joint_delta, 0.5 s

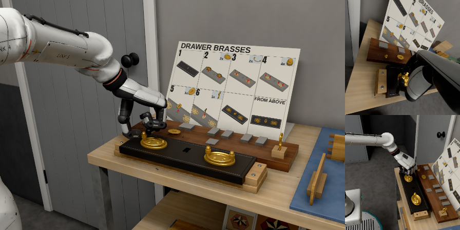R joints -16 -9 116 -49 59 47, 560 61 59, 0 1 -100, 87 -50 -1, 5, tips 25 47 155, 26 84 157, 9 63 102, -14 59 91, -30 56 82. Torso joints 308. Base. Camera -158 -458 471, 80 47 -37, 50 -87 -3

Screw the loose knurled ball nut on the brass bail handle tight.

R500500500500500500495t487509500i510492499m500500499r500500499l501500500 B500500500
